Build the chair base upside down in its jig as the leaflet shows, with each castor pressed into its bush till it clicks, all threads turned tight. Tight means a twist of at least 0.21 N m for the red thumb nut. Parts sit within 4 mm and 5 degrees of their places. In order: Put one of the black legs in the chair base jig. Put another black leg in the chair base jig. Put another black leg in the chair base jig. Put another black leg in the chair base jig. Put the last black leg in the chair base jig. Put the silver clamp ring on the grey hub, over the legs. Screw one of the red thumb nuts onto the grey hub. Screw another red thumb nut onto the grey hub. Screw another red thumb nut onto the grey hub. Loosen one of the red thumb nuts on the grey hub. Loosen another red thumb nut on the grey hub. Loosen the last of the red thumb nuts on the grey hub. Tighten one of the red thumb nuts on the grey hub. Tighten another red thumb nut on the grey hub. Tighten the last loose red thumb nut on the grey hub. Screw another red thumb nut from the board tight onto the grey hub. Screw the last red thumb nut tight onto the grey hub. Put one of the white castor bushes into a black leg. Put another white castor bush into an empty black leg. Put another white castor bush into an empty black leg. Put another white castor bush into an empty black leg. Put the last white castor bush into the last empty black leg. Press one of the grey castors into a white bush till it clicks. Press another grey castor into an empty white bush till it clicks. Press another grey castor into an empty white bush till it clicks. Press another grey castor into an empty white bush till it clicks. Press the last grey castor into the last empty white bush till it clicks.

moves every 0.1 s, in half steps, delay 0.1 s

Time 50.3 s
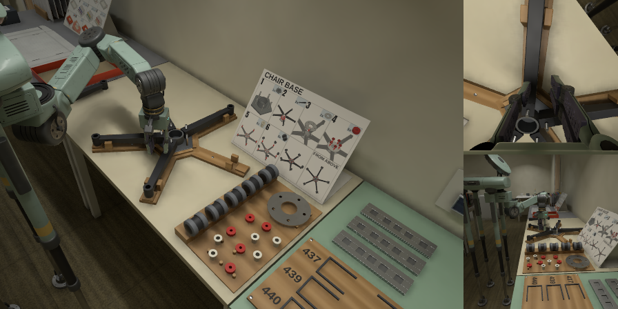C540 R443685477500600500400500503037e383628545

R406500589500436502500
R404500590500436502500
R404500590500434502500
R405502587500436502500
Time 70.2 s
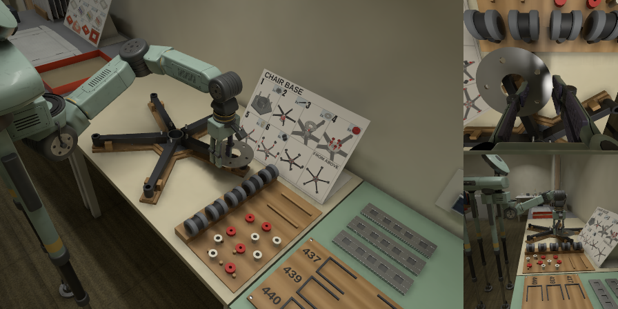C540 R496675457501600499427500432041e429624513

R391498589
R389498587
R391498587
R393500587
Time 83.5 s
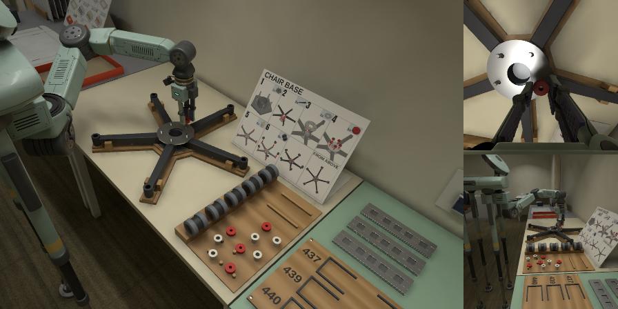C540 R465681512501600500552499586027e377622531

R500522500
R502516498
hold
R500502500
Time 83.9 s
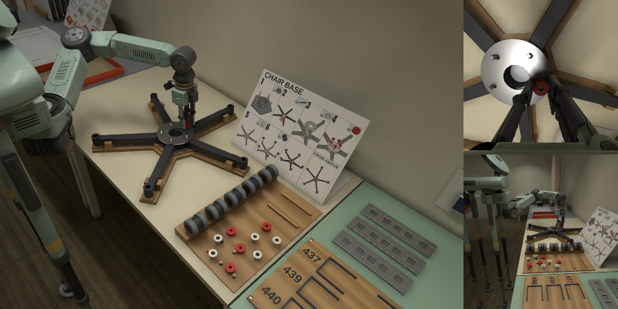C540 R465685512500600500552500586027e377624532

hold
hold
R500502500500546500490
R500502500500594500490
R500502500500614500490e506542513
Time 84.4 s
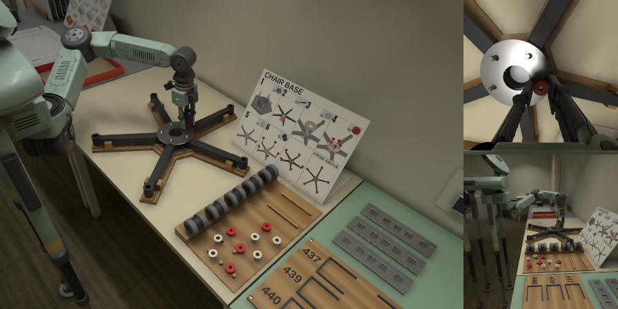C540 R465685512500600500561500579027e377625533

R500502500500616500500
R500502500500618500500
R500502500500620500500
R500502500500620498500
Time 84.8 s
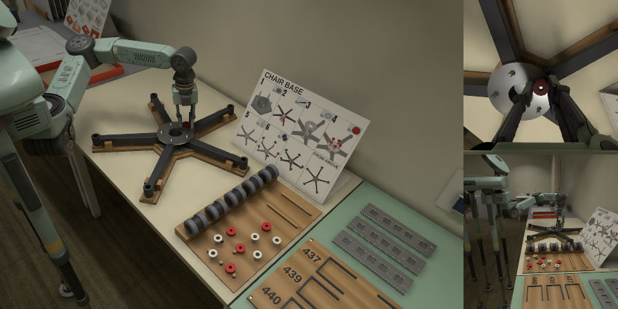C540 R465685512500600500599500510026e378633535

R500502500500616498500
R500502500500618500500
R500502500500618500500e502502500
R500502500500618500500
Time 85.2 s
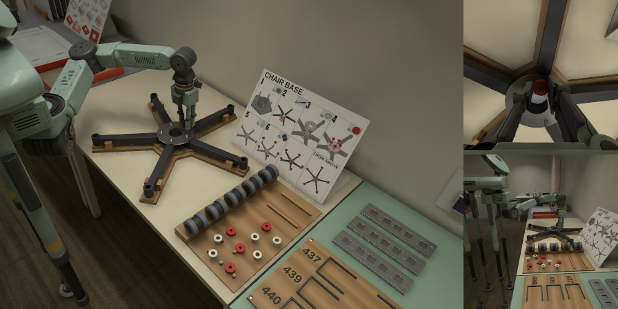C540 R465685513500600500574500433026e379638536

R500502500500618500500
R500502500500620500500e500500500
R500502500500620500500
R500502500500620500500
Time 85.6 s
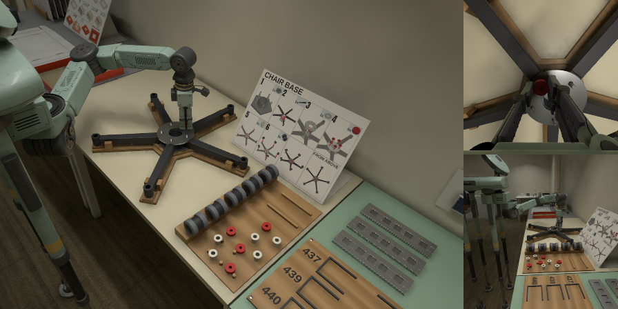C540 R465685513500600500500500400026e379639536

R500500500500618500500e500500500
R500500498500618500500e496488498
R500500500500618500500
R500500500500618500500e498500500
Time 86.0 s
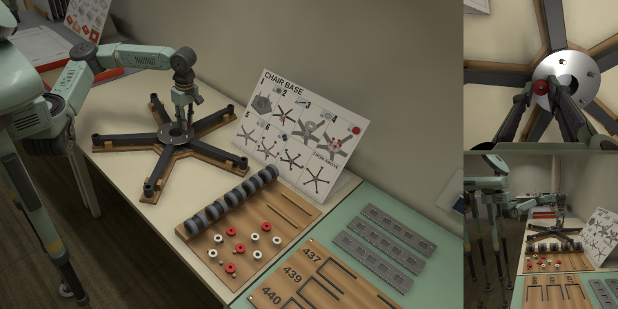C540 R465685513500600500425500434026e379638536

R498500500500616500500e496492498
R498500500500616500500
R498500500500616500500e502510502
R500500500500616500500e498490498
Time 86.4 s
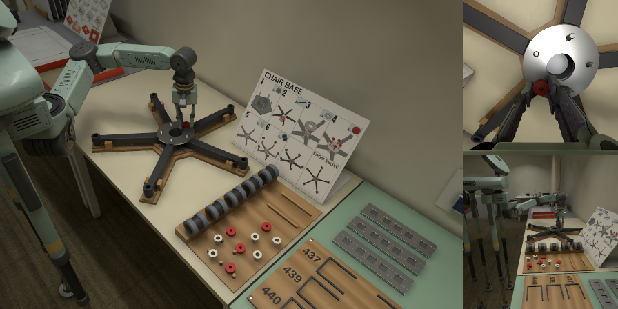C540 R465685512500600500401500511026e379639536

R500500500500620500500
R498500500500618500500
R498500500500616500500
R498500500500618500500
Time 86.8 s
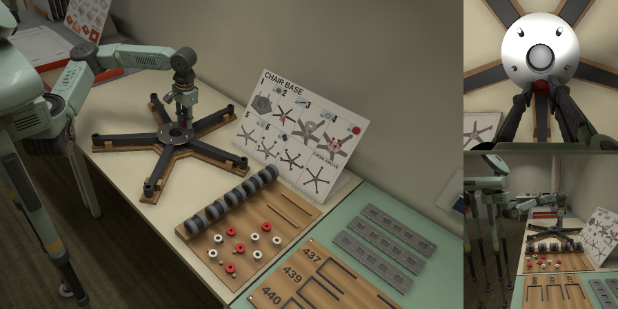C540 R465685512500600500441500581026e379640536

R500500500500610500500
R500500500500572500500
hold
hold
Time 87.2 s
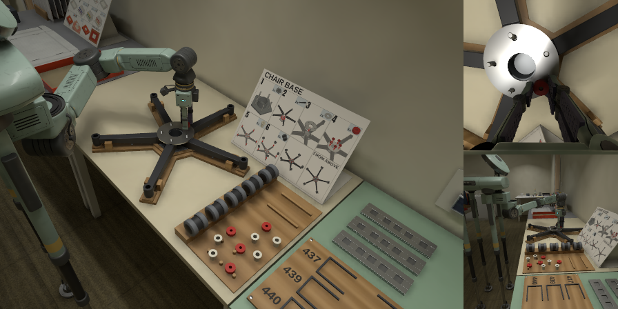C540 R465685512500600500509500600026e381644537

hold
R500500500500454500510
R500500500500408500508e487446491
R500500500500384500500
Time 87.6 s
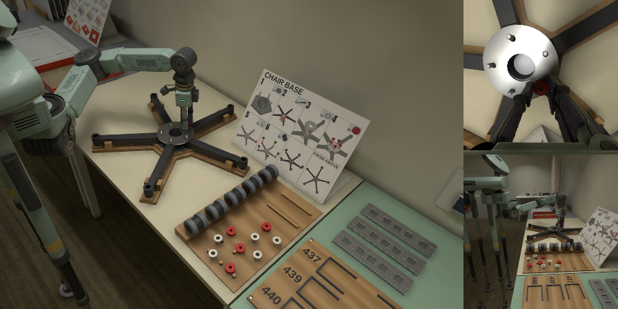C540 R465685512500600500500500600026e381644537

R498498500500382500500e483446490
R500500500500384498500
R500500502500382500500
R500500500500384500500e498486496
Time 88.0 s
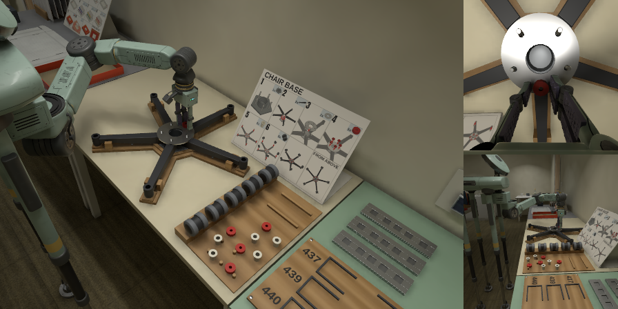C540 R465685512500600500426500567034e378633535

R500500500500384500500
R500500500500384500500
R500498500500382500500
R500500500500380500500e497476492
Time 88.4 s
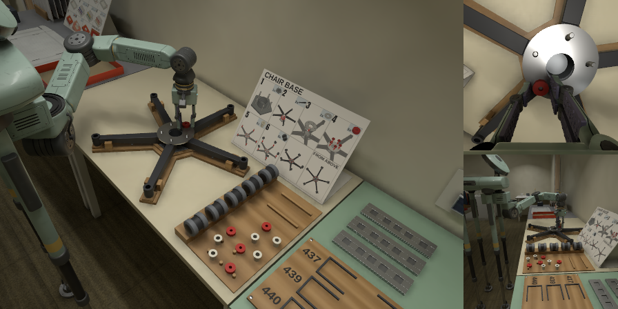C540 R465685512500600500400500491034e377628534

R500500500500384500500e498506502
R500500500500384500500e498508502
R500500500500384500500e498496498
R500500500500384500500e500500500
